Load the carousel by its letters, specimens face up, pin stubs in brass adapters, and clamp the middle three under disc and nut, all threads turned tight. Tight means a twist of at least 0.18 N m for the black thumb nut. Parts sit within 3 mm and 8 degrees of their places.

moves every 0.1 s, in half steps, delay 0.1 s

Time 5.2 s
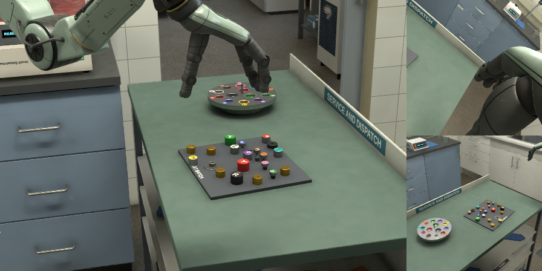C523 R506604546500600500595500530115t519487648i527625649m505626650r484626645e423591580

hold
Rm500498500
Ri497500500m500477498r500488501
Ri495500500m501448482r500451492
Ri493500499m502436455r502430465
Rm502455450r503441438
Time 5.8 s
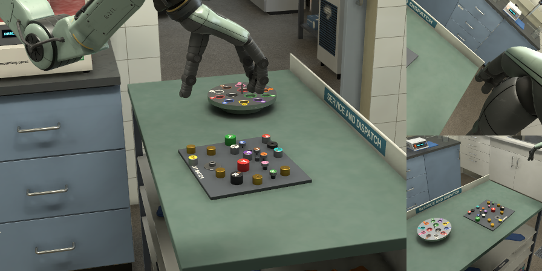C523 R506604546500600500595500530098t519487648i523624649m506584639r483591643e423591580

Rm502481465r503473446
Rr501495471
Rm500498492r500500491
Rm500500494
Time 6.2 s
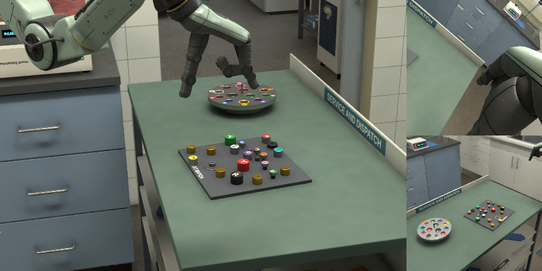C523 R506604546500600500595500530081t520487647i520621650m508553595r486548581e423591580

Rm500500496r500500499 B505500500
B516500500
B530500500
B540500500
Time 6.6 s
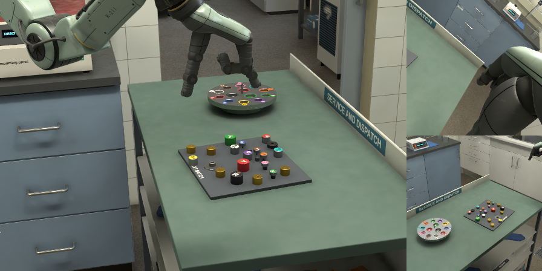C523 R509603547501600500595499530081t520487647i520621650m508553590r486548580e429591582

B543500500
B540500500
B531500500
B516500500
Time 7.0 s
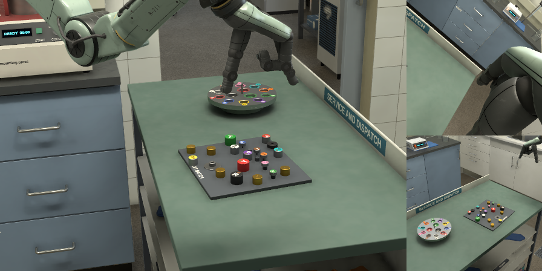C523 R529605553499600500595501530081t520487647i520621650m508553590r486548580e446591587

hold
hold
hold
hold
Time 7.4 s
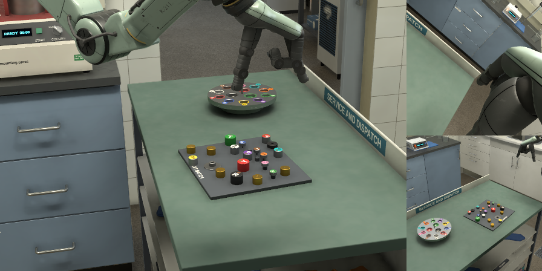C523 R529604553500600500595500530081t520487647i520621650m508553590r486548580e446591587

hold
hold
hold
hold
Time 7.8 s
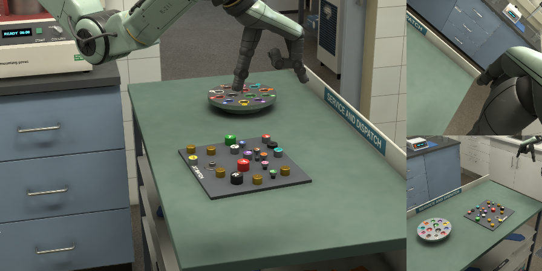C523 R530604553500600500595500530081t520487647i520621650m508553590r486548580e447591587

hold
R501504504i500501500
R498516516t500503501i500497500
R492532532501498497500t500507501i500494500
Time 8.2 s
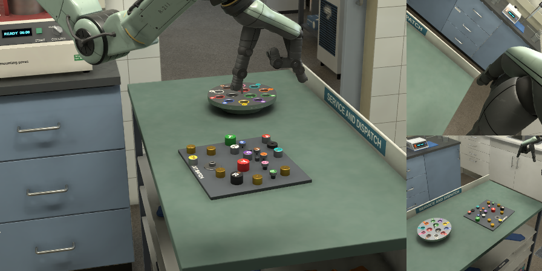C523 R530605554500600500595500530081t520487647i520621650m508553590r486548580e446592588

R486550552t500510501i500491500
R483562566502498499500t500511500i500490500
R482570571502496499500t500510500i500490500
R482572571t500510500i500490500
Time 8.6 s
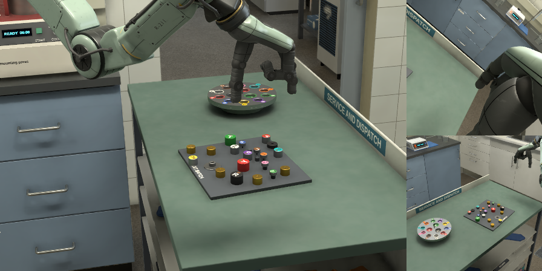C523 R527616566502600501595498531062t520499649i520609650m508553590r486548580e440606598

R481574570501498497500t500510500i500490500
R482574567501498497500t500511500i500489500
R482576567502498499500t500511500i500489500
R483578566502498499500t500510500i500489500
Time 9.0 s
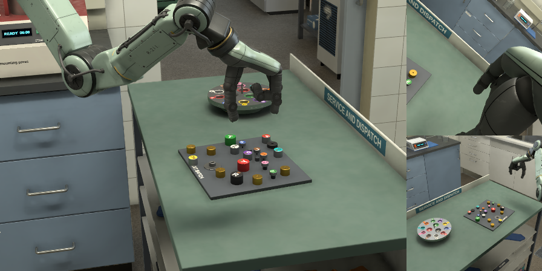C523 R523633581503600501594497533043t520512649i520595650m508553590r486548580e430619610

R485582558501496497500t500510500i500490500
R487582549t500510500i500495500
R490570533t500499500
R495552518502500499500t500508499i501489498m500500499r500500498
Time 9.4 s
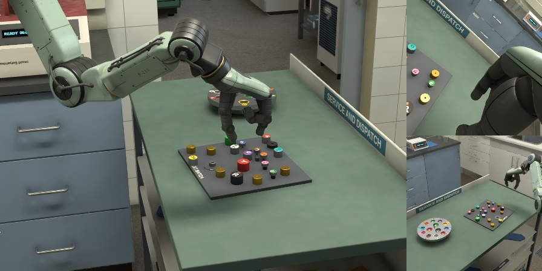C523 R520651593504600501594495535025t520524649i520585650m508552589r486548580e421627619

R499528506t500501500i500498500m500500501r500501500
Rt500504500m500500501
Rt500508499i500495499m500500499r500501500
Rt501520496i502481495m500500496r500500496
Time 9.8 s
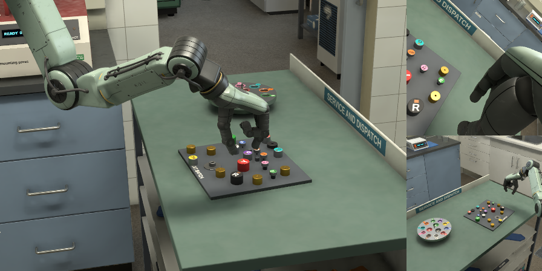C523 R519656594505600502594495535021t520527649i520582650m508552590r486549580e420627620

Rt499500500i500502500m500501500r500499500
Rt500494501i499510502m500500502
R499510503
R499530503t500496501
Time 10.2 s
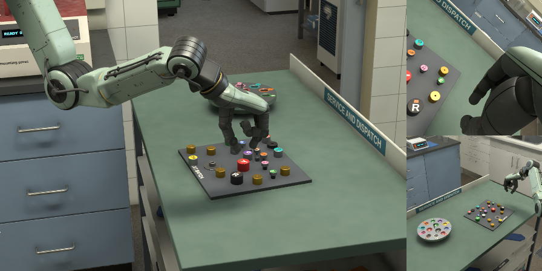C523 R519656594505600502594495535017t519531648i521581650m508553589r487548579e420627620

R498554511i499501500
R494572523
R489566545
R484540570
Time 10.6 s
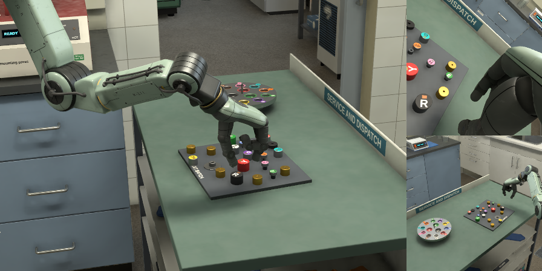C523 R518669598504600502594495535020t519529649i520583650m508552590r487548579e415630625

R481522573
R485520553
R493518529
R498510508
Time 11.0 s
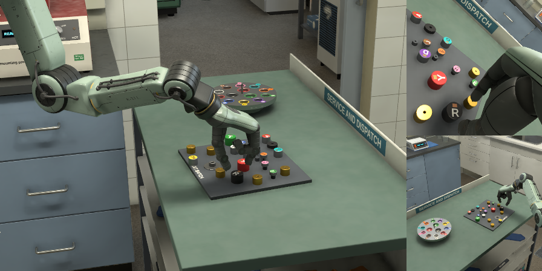C523 R515675612505600501594495535020t519529649i520583650m508552590r487548579e408633631

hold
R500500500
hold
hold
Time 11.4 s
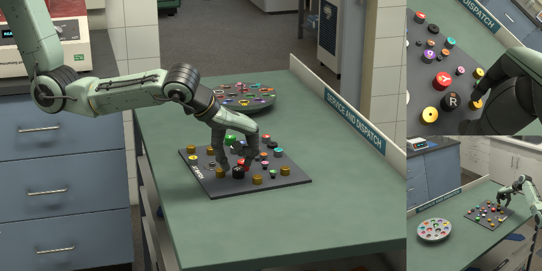C523 R515675612505600502594495535020t519529649i520583650m508552590r487548579e408633631

R503502515500494500500
R506506527500488500500
R508506533500486500500
R506504532500488500500
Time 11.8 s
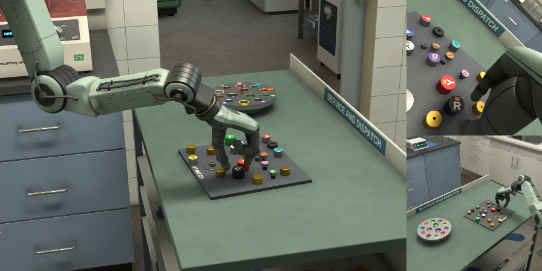C523 R516676616505600502591495540020t519529649i520583650m508552590r487548579e409633632

R503502519500492500500
hold
hold
hold
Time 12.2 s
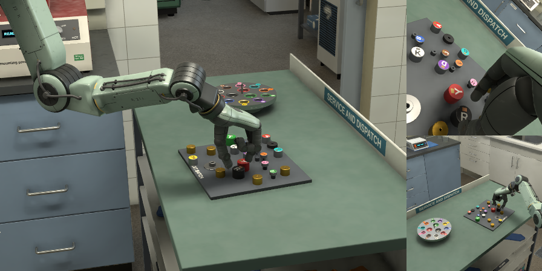C523 R516677620505600502589495545020t519529649i520583650m508552590r487548579e410633632

R499512498
R499522498
R499522498
R500518500
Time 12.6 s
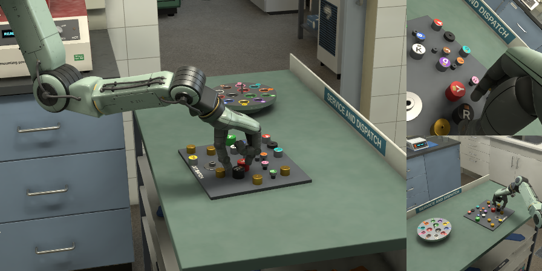C523 R516680619505600502589495545020t519529649i520583650m508552590r487548579e409633632

R500514500
R500508500
hold
hold
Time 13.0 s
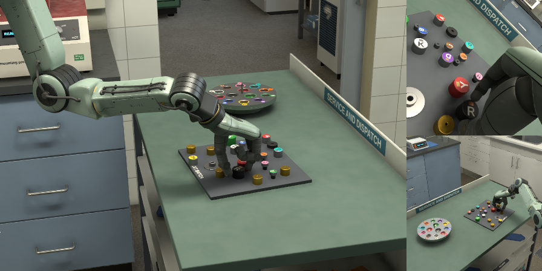C523 R516682619505600502589495544020t519529649i520583650m508552590r487548579e409633632

R500500500
hold
Rt500503500i500498500
Rt500506500i501495500
Rt500506500
Rt500505500i501495500
Rt500502499i500498499
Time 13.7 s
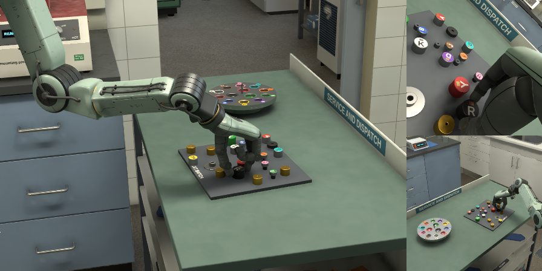C523 R516682619505600502589495544014t520533649i521580650m508552590r487548579e409633632

Rt500506498i500493498m500500498r500501498
Rt501511497i501489497m500499496r500500496
Rt501513497i502488497
R500496500m500500496r500500497
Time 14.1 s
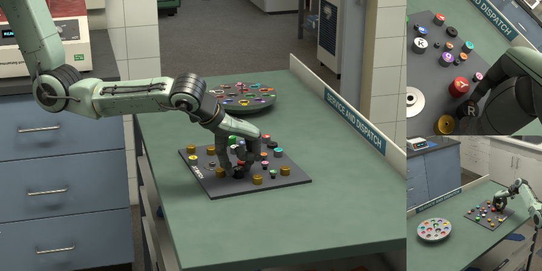C523 R516682619505600502589495544012t519534648i520578650m508552587r487548576e409633632

R500476500m500500496r500500497
R499450503m500500496r500500497
R499428517m500500496r500501497
R500416536m500500496r500501497
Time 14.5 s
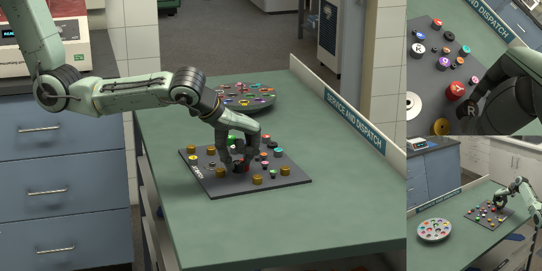C523 R516675620505600502589495544012t519534649i521578650m508552582r487548573e410633632

R500426562500494500500
R502446587501488502500m500500497r500501497
R501464600501486502500
R501474604500486500500m500501498r500501498
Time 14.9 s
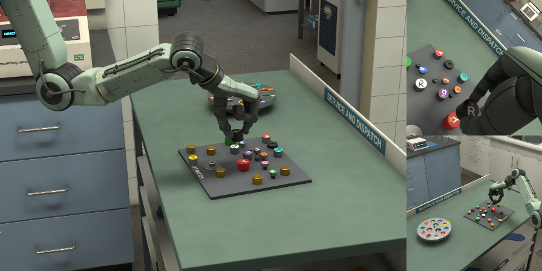C523 R516660635505600502587495549012t519534649i521578650m508552578r486550569e411633636

R500484605501486502500
R501490607503486501500m500502499r500501499
R501494607502486499500
R501498607502486499500
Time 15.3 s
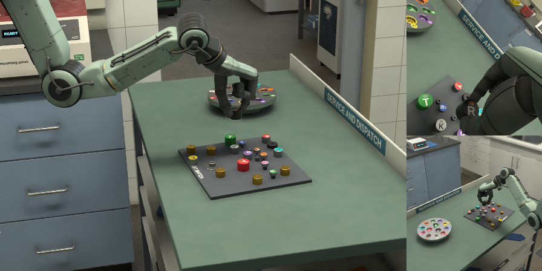C523 R516657659504600502581495558013t519534649i521578650m508554576r486551568e413633642

R501498607503486501500
R501500607503488501500
R501500607502488499500
R501500607502486499500
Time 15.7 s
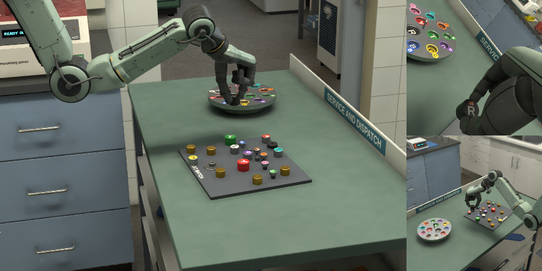C523 R516657680503600503576495565013t519534649i521578650m508554576r486551567e415632647

R501500607502486499500
R503500606502486499500
R501500607502486499500
R501502607502486499500
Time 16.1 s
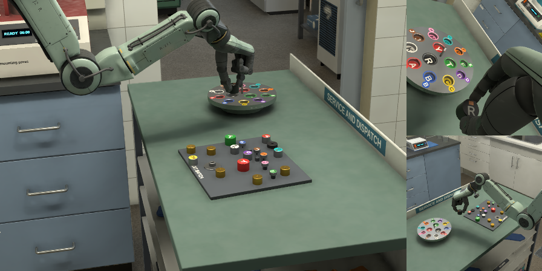C523 R516657707503600503567495574013t519534649i521578650m508554576r486551567e421629656

R501506607500488500500
R503508606502488499500
R502516602502486499500
R502526590502486499500
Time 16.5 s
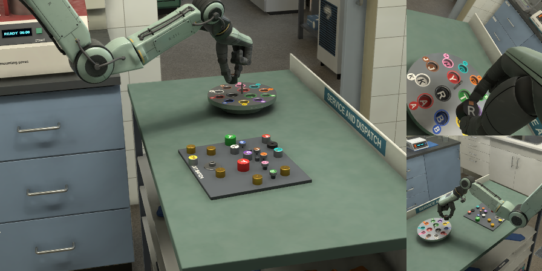C523 R516658728503600503561496579013t519534649i521578650m508554576r486551567e425626664

R500540555t502512497
R499548517
R501532497
hold
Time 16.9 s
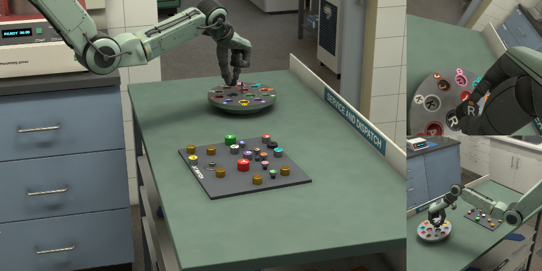C523 R516668741503600504556496583013t520534649i521578650m508554576r486551567e428623669

hold
hold
R500510500
R501520497
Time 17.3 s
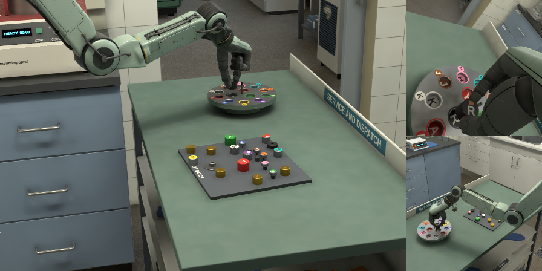C523 R516668741503600504556495583013t520534649i521579650m508554576r486551567e427623669

R501522497
R501520497
R499520498
R500518500
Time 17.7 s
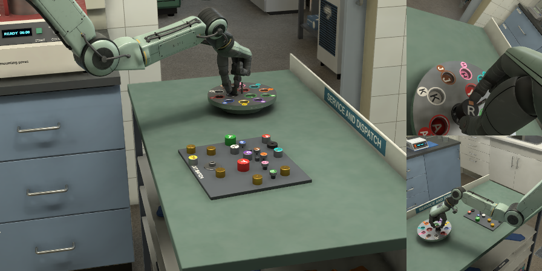C523 R516673740503600504556495583013t520534649i521579650m508554576r486551567e427624668

hold
R500502500
hold
hold
Rt501506499i501494499
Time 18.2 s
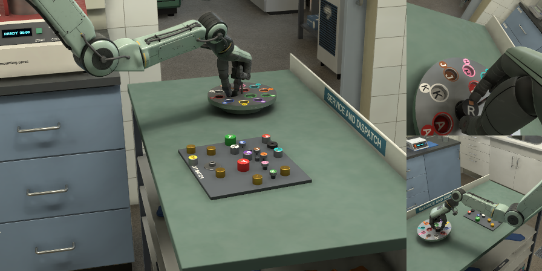C523 R517675740503600504556495583013t520534649i521579650m508554576r486551567e427624669

Rt500501500i500499500
Rt500499500i500501500
hold
Rt500499500i500501500
Rt500499500
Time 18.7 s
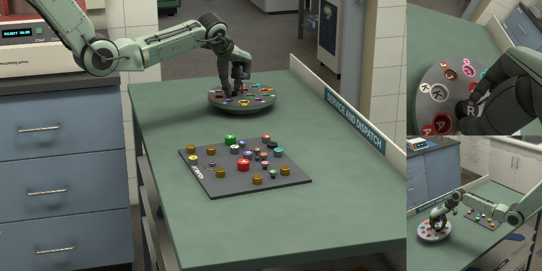C523 R517675740503600504556495583016t520532649i521581650m508554576r486551567e427624668

Rt500496500i499504500
hold
Rt500497500m500499504r500499503
Rt500498500m500500507r500498507
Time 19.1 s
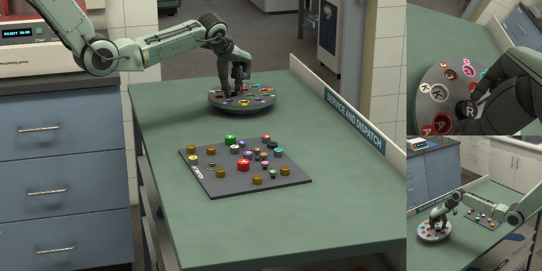C523 R517675740503600504556495583021t520529649i520584650m508554577r486551568e427624668

R500488500m500500507r500497508
R500468500m500500507r500498507
R499442498m500500503r500500505
R498420494m500500503
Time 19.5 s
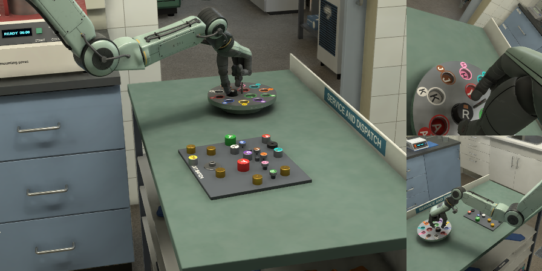C523 R516667740503600504556494583022t520528649i520585650m508553586r487548577e427623669

R499412477501504502500m500500502r500500502
R499418451501512502500
R496436428498516501500m499500502
R493456413498518501500
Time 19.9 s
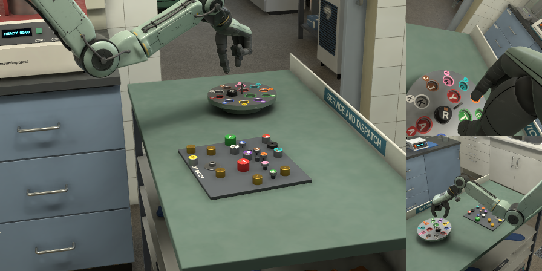C523 R516650731504600504562494578022t520528649i520585650m508553588r487548579e427625666

R494472403499518503500
R494484399499518503500m500499501
R495492398498518501500
R495498398498518501500
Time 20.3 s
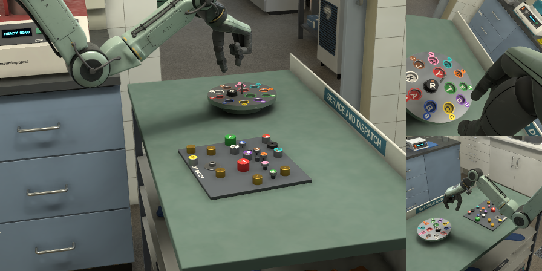C523 R515646709504600504572494569022t520528649i520585650m508552589r487548579e421629657

R494506399498520501500
R494512399498520501500
R495520401498518501500
R494532403498518501500
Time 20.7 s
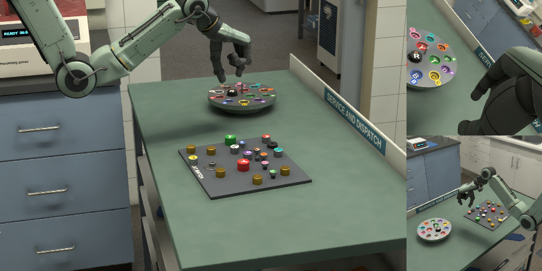C523 R514648687504600504581494558022t520528649i520585650m508552589r487548579e414632649

R493548413500518500500
R495566427500518500500
R497582447498520501500
R499590472497520499500
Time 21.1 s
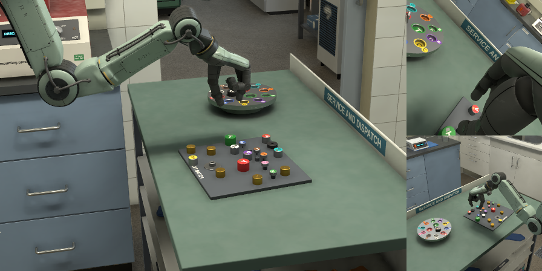C523 R513662670504600504589495546022t520528649i520585650m508552589r487548579e405635645

R500586488497514499500
R499568498
R500542500
R500518500
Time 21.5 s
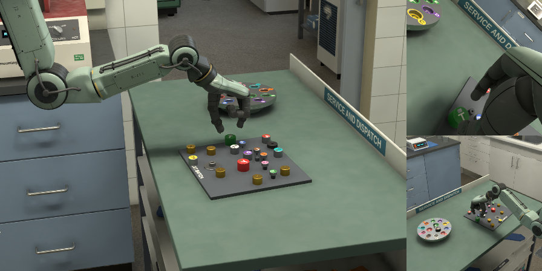C523 R512676669504600502591496540022t520528649i520585650m508552589r487548579e401636645

hold
R498500501
hold
hold
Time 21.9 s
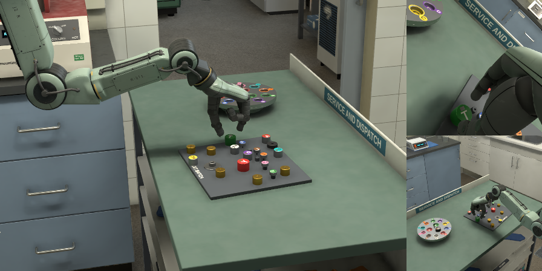C523 R512677669504600502591495540022t520528649i520585650m508552589r487548579e400636645

R502510499
R502520499
R500522500
R500518500
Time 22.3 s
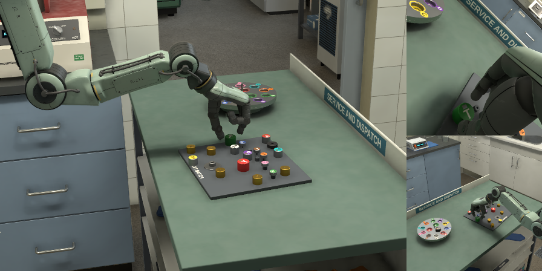C523 R513680669504600502591495540022t520528649i520585650m508552589r487548579e400636645

R501512502
R500506500
R500504500
hold
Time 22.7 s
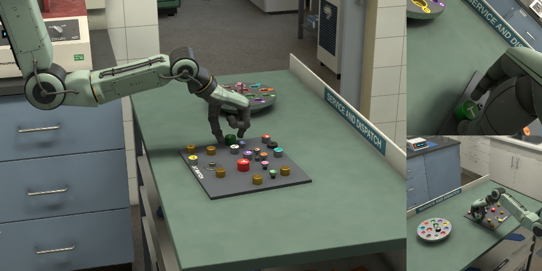C523 R513682669504600502591495540022t520528649i520585650m508552589r487548579e399636645

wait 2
Rt500504500i500496500
Rt500505500i500495500
Rt500505500i500495500
Rt500505500i501495500
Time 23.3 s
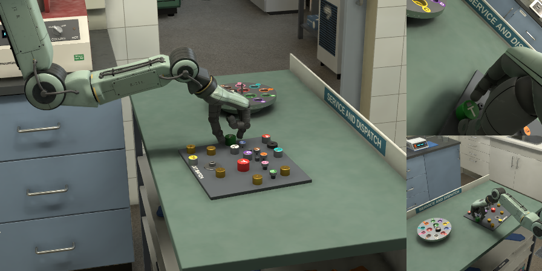C523 R513682669504600502591495540016t520531649i520581650m508552589r487548579e399636645

Rt500504500i501495500
Rt500501499i500497499
Rt500506498i500493498m500500499r500500499
Rt501511497i501489497m500500496r500500496
